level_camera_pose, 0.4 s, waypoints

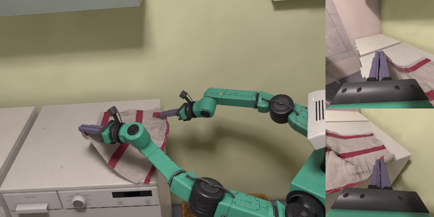R -70 909 1304, -81 39 45, 49 0 87, 2. L -339 733 999, -88 15 45, 46 1 89, 2. Camera 1799, -5 56 83, 100 8 0
R482727576419539545549500587002 L415683500412515545546501589002

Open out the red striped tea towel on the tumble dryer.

R479728573417535543546500589000 L415682500412514545546501589000
